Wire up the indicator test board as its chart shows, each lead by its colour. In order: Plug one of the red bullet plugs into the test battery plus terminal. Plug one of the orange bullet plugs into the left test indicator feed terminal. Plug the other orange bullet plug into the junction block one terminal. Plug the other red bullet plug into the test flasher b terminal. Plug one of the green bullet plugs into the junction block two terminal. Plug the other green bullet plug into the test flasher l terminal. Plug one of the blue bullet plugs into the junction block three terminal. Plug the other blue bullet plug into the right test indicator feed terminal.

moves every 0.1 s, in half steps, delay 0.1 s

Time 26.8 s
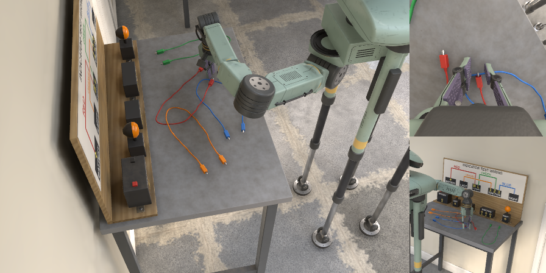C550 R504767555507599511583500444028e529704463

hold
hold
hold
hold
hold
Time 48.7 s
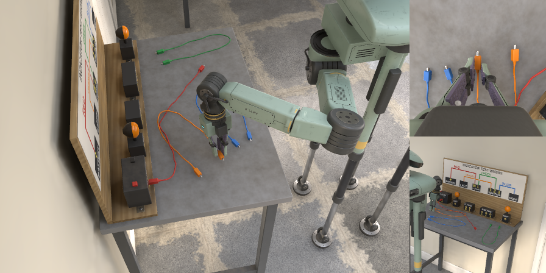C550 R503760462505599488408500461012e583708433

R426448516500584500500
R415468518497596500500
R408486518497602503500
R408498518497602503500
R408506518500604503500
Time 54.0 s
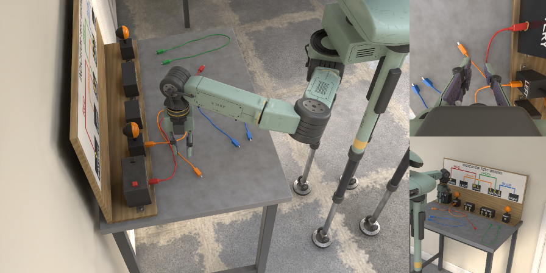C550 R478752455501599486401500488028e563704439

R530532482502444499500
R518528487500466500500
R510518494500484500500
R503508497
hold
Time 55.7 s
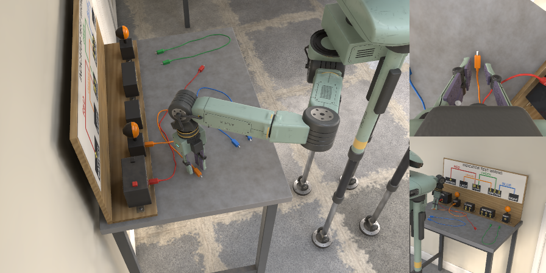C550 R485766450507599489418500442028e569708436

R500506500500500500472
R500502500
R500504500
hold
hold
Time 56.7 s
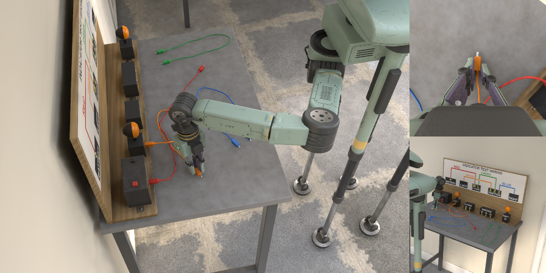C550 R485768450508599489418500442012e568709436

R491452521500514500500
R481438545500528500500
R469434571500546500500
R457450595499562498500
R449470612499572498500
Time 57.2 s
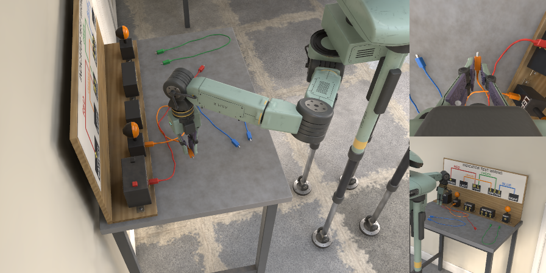C550 R480753462504599488406500467012e564704439

R445486621500578500500
R447496619498578501500
R448500621498578501500
R448500618501576502500
R448500618501576502500
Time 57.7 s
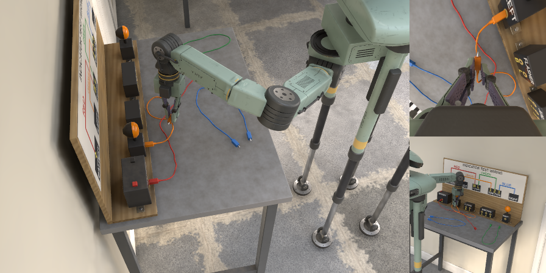C550 R465751494495599486408501538012e544703450

R447502619501578502500
R447506622500578503500
R448510621500576503500
R452522610501572502500
R460534592501560502500
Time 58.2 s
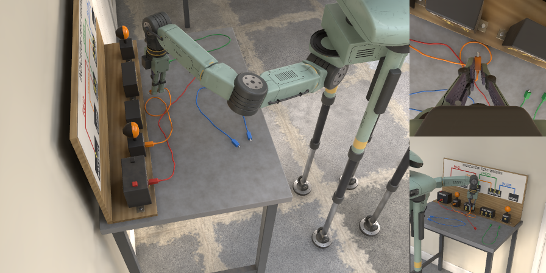C550 R452752524487599492450500587012e524706467

R472534563500542503500
R484528537500526503500
R492516515501512502500
R498508504
R500504500
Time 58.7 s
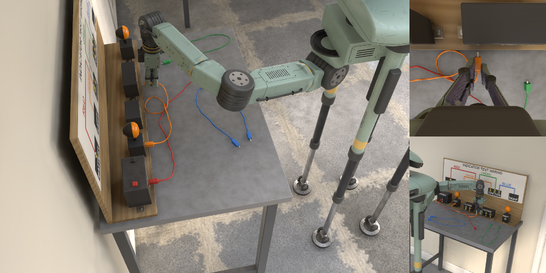C550 R445759539485599497484500599012e517711476

hold
hold
hold
R493500498
R483500496
R480500496
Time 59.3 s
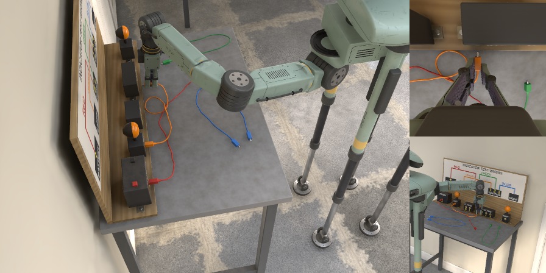C550 R445759539485599498484500599012e517712476

R480500496
R480498496
R479500497
R479500497
R480502496
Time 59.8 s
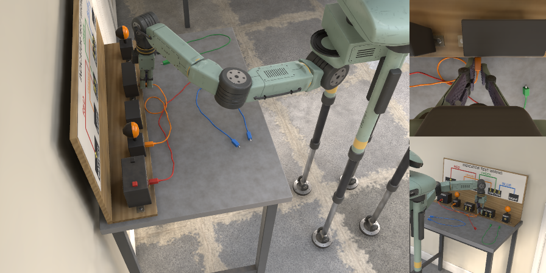C550 R441759539487599498484500599012e515712479

hold
hold
R496502498
R504502499
hold
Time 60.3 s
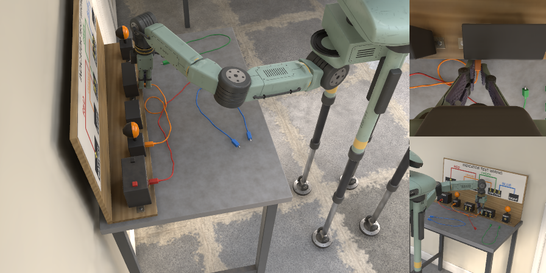C550 R440759538486599498484500599012e515712480

R504500499
hold
hold
R503500500499500498516
hold
hold
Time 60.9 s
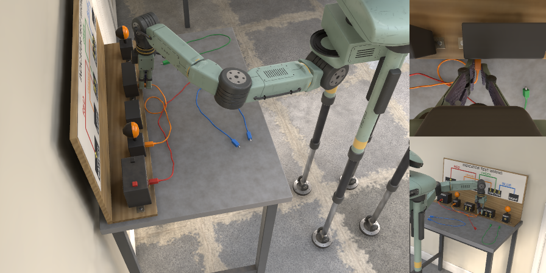C550 R440759538485599497484500599015e515712479

R502500499
hold
hold
R500498500
R500494500
R503482503500492500500
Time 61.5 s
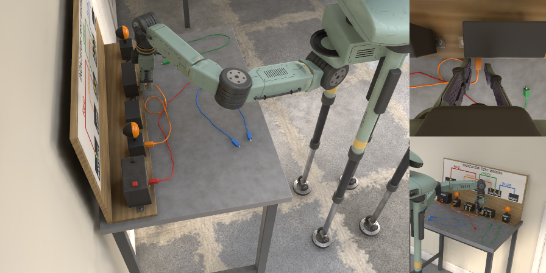C550 R441759538485599497484500599028e515712479

R507470505500482500500
R516464507500462500500
R526468512500438500500
R536478517500416500500
R541490520502404499500
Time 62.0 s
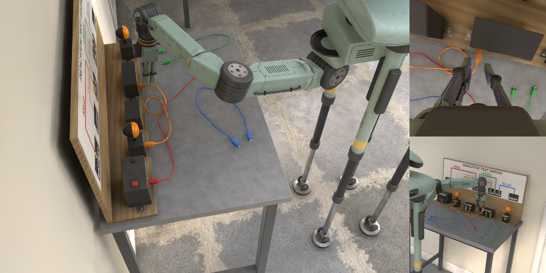C550 R444752540486599493456500590028e516707481

R544496523502398499500
R546500523502392499500
R545500522500394500500
R545500522500394500500
R546500523502392499500
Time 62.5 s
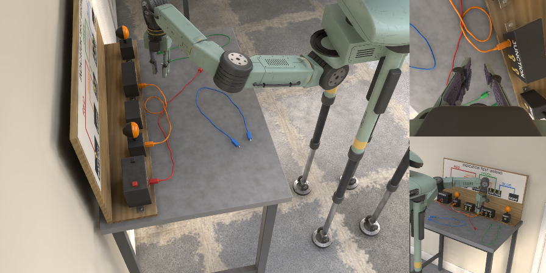C550 R456751546497599486401500516028e515701486

R545500522502392499500
R544500523500394500500
R544500523500396500500
R544500523502396499500
R544500523503394500500e512494480
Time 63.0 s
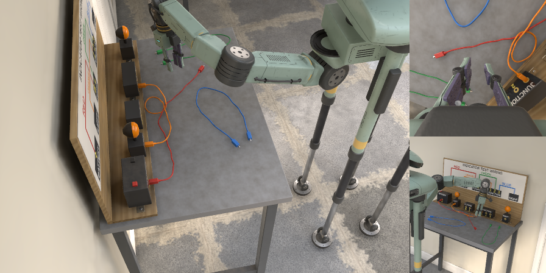C550 R468751552510599490432499426028e517697487

R544500523500394500500e508506475
R545500525500392500500e507514471
R545502525500392500500e508518469
R544504523502394499500e508520469
R541512523502398499500e504528470
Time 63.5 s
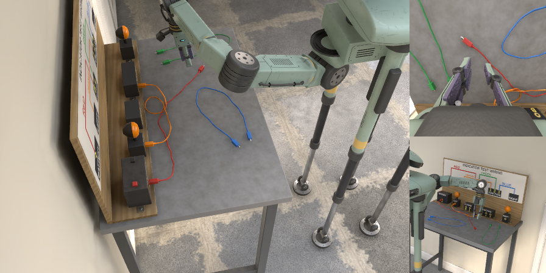C550 R480751559512599503525500403028e519698480

R535524520500408500500e508514475
R527532516500428500500e511498482
R519532510500452500500
R511524507502472499500
R504512502502488499500
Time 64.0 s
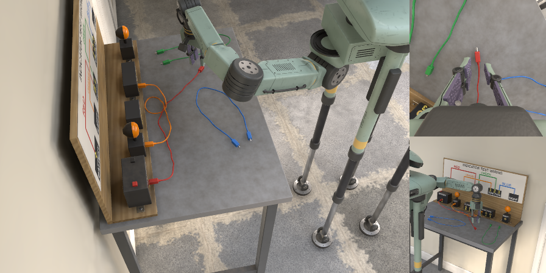C550 R489757564506599511584500446028e522700475

R502506499
R500502500
hold
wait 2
R500502500
R500508500
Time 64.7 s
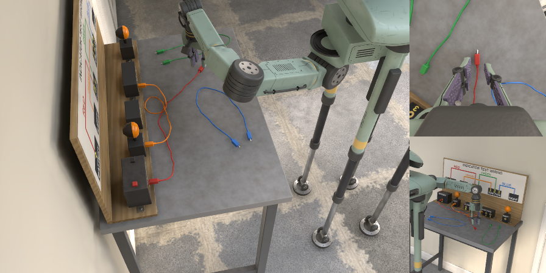C550 R489759564506599512587500451028e522700474

R500520500
R498532501
R498536501
R499532498
R500518500
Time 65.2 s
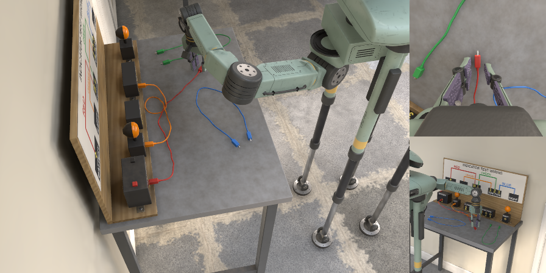C550 R489765564507599512587500451028e521703474

R500508500500498500472
hold
R500502500
hold
R500502500
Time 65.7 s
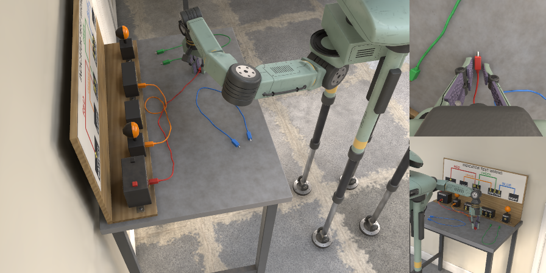C550 R489768564506599512587500451017e521704474

hold
hold
hold
hold
R500498500
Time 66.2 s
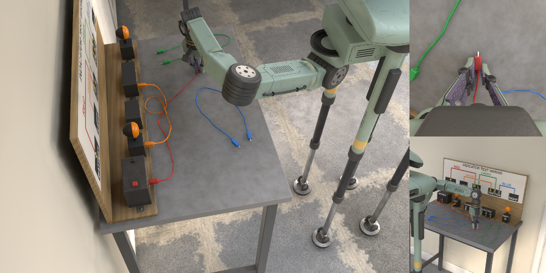C550 R489768564506599512587500451012e521704474

R499488498500502500500
R498466494500510500500
R495448488500522500500
R488438476500544500500
R479436463500566500500
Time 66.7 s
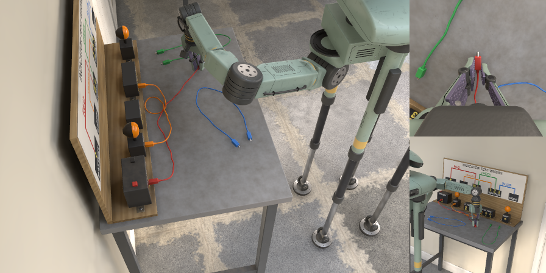C550 R489761563507599511583500444012e522702474

R471452451499586498500e493520498
R467472444499600498500
R466490442499606498500
R466498442498606501500e500502500
R465502438498610501500e505496496
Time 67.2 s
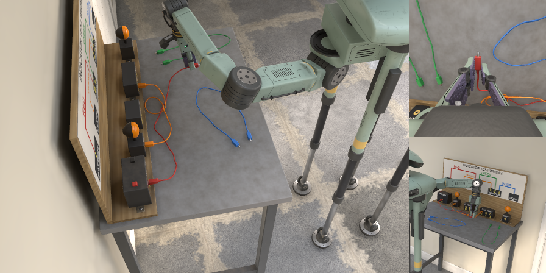C550 R481751550514599503518501402012e520706473

R464500436498614501500e505498493
R464502439500612500500e509490489
R466502442498608501500e514484488
R466500442498606501500e520480483
R466500442498606501500e519492479
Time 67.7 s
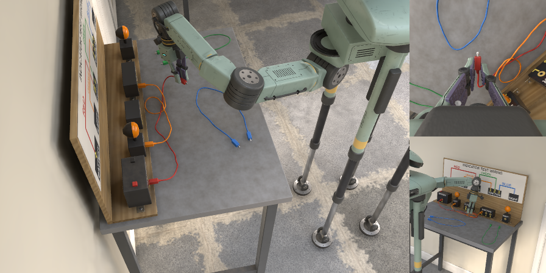C550 R472751533509599490425500434012e523704470

R464500439498610501500e518508472
R465500441500610500500
R464500439499612498500
R466500442498608501500
R465504443498608501500
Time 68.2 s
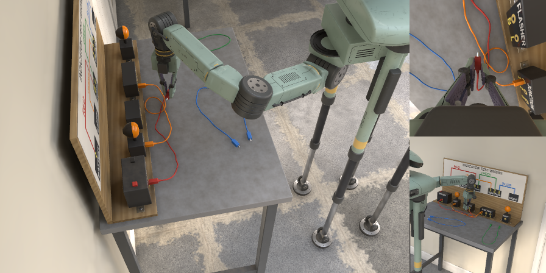C550 R462751517496599487404500530012e528706463

R465510443498606501500
R470522449498596501500
R474530454498584501500
R481532469500560500500
R489530481500538500500
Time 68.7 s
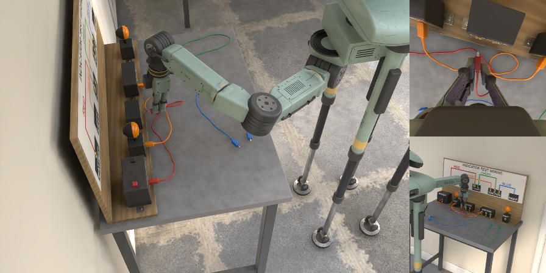C550 R453755503486599495466500594012e534714454

R495520491498520501500
R497510497
hold
hold
hold
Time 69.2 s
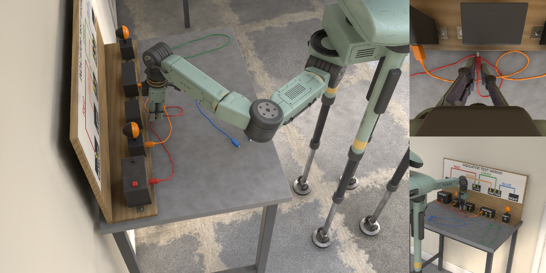C550 R452760500485599497484500599012e535718452

R493498498
R486498496
R482500497
R480500496
R479500497
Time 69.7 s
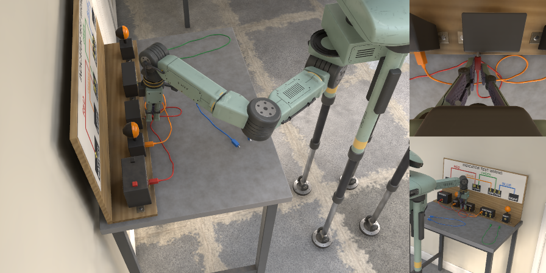C550 R449759499485599497484500599012e533718453

R480500496
R480500496
R480502496
hold
R487502498
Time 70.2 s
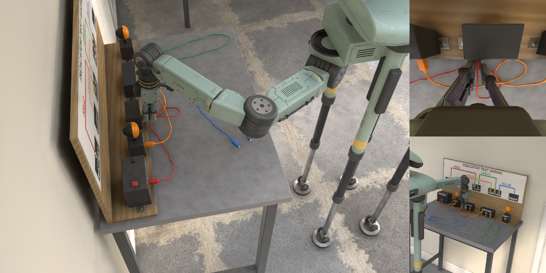C550 R446759499487599498484500599012e531717456

hold
hold
R496502498
R503502500
R504502499
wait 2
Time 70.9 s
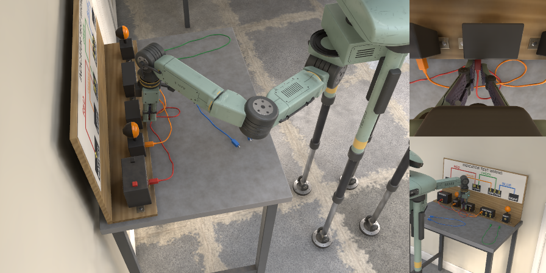C550 R446759499484599497484500599012e532717455

R503500500502500499516
hold
hold
hold
hold
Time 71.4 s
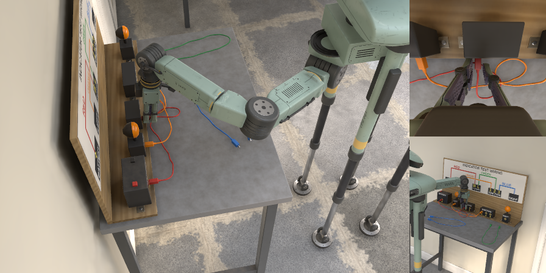C550 R447759499485599498484500599025e532718455

hold
R500498500
R500494500
R501484507
R503472519500498500500
R507466542500496500500
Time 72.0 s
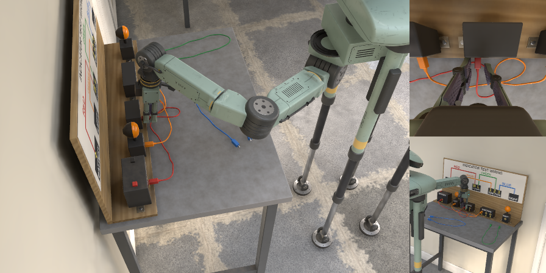C550 R447758500485599498484500599028e532717455

R510470567499494498500
R514476593499492498500
R518486613500490500500
R520496622502488499500e456496556
R523500631502488499500e452496567
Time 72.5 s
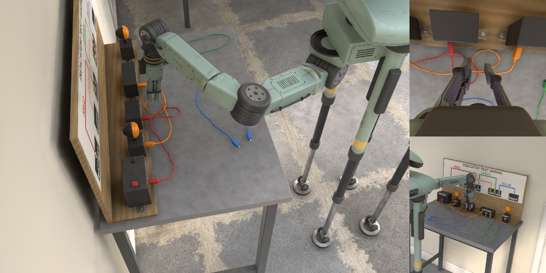C550 R450751519485599496477500597028e525711464

R520502631502488499500
R520500628502488499500
R519502623502488499500
R520508622500488500500
R519516618500490500500
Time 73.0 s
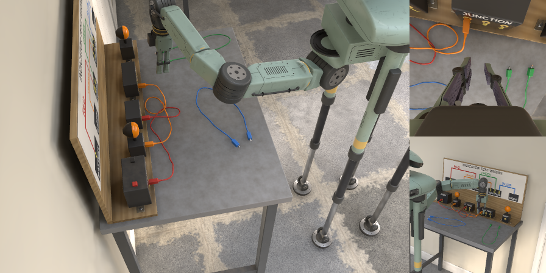C550 R455751554487599495466500594028e514709484

R518526603502492499500
R512532579503494500500
R508532549501496502500
R504522526
R501510510502498499500
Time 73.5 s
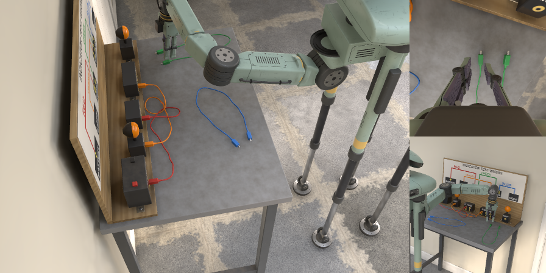C550 R459757578488599494460500591028e507710502

R501504502
hold
hold
hold
R500502500
R500508500500502500500
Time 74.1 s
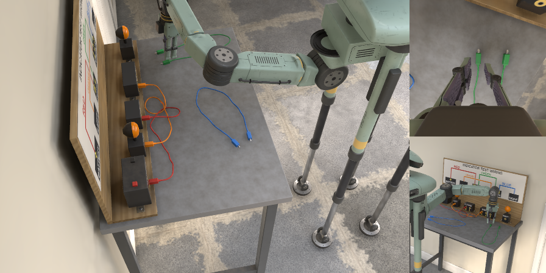C550 R460759580489599495458500591028e507711503

R499520498500504500500
R499532498500506500500
R500536500
R500534500
R500520500
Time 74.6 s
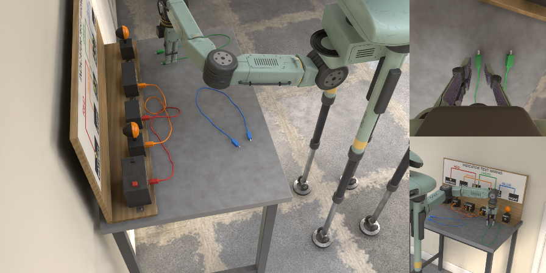C550 R460765579488599495461500592028e507714502

R500506500500502500472
R500502500
hold
hold
R500502500
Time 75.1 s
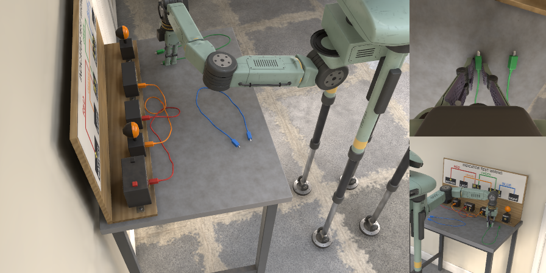C550 R460768579488599495462500593013e506716501

hold
hold
R500498500
R500492500
R496474495
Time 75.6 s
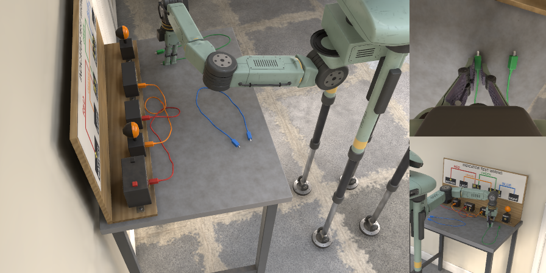C550 R460768579488599495462500593012e506715501

R493456485500502500500
R482442463498508501500
R468438441500512503500
R458454420500516503500
R452478407498520501500
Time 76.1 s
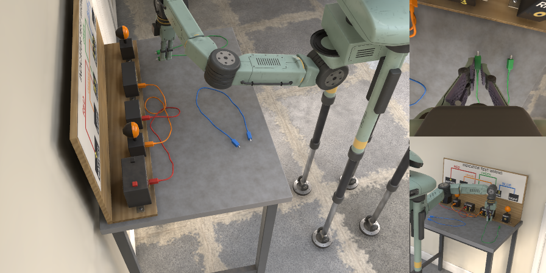C550 R456756572487599496467500594012e508710497

R453506411498520501500
R459526424498516501500
R471530448498512501500
R484524469
R495514488
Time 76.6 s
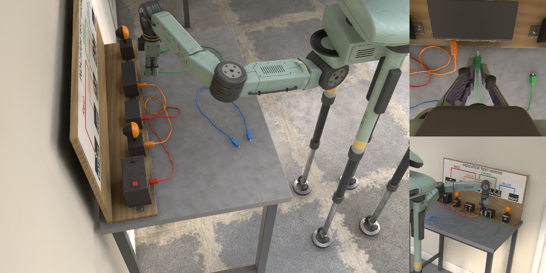C550 R444757551486599497483500598012e512712485

R499506496
hold
R498502501500502500500
hold
R500500500
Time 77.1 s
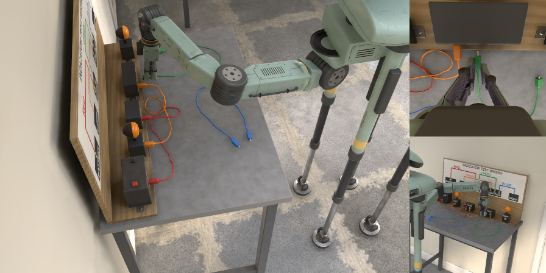C550 R444759549485599497484500599012e512713484

hold
hold
R494500500
R487500498
R483500496
R480500496
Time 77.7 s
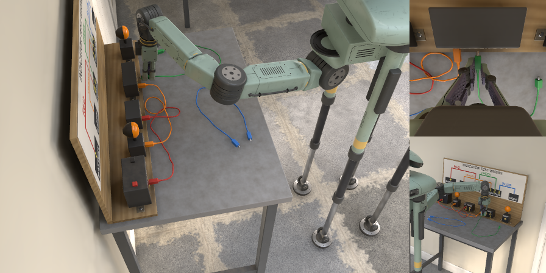C550 R442759549485599497484500599012e512713485

R480500496
R479502497
R479502497500498503500
R480502496
R486502496
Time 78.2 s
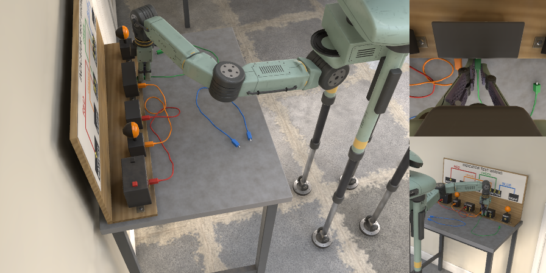C550 R439759548486599497484500599012e511714488

hold
hold
R496502498
R504502499
R504502499
hold
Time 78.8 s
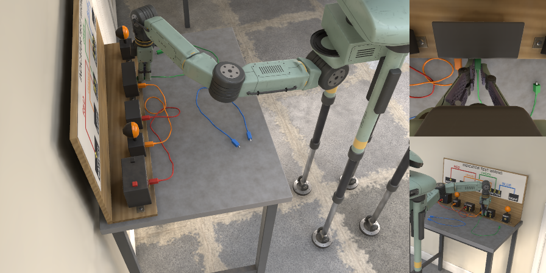C550 R439759548485599497483500599012e511713487

hold
R504500499500500500516
hold
hold
hold
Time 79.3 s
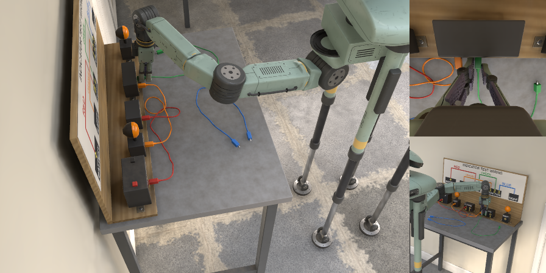C550 R439759548484599498484500599019e511714486

hold
hold
R498498501
R498494501
R503482510e497498508
R508466525500496500500
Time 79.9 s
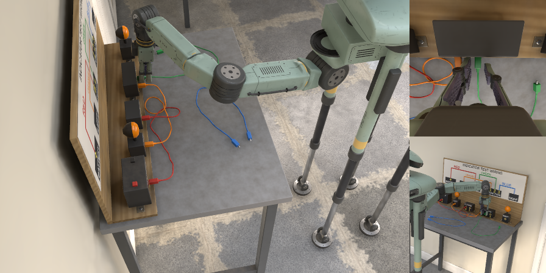C550 R439759548484599498484500599028e511713486

R514462554500492497500
R523468585500488497500
R532482615499486498500
R537496629500482500500
R537510626502482499500
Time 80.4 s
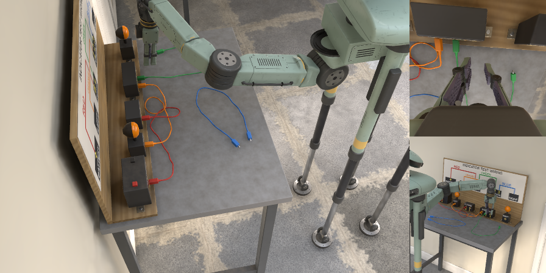C550 R444751566486599496476500597028e508709500

R534524616502484499500
R527532593502488499500
R519534565500492500500
R509526532500496500500
R503514513
